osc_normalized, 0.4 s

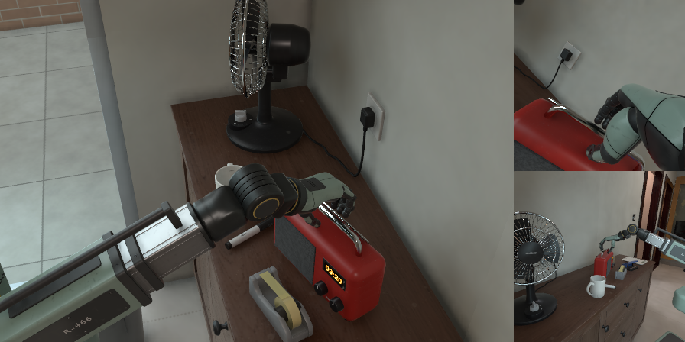R 578 334 181, 26 21 -94, 73 60 33, 35, tips 15 22 125, 21 72 125, 4 72 126, -12 72 122. Camera 509 -501 977, -6 77 -64, 100 7 -1

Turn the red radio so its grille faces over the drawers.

[0.000, 0.000, 0.000, 0.000, 0.000, 0.000, 0.59, 0.001, 0.024, 0.000, 0.000, -0.035, 0.000, 0.000, -0.047, 0.000, 0.000, -0.037, 0.000]
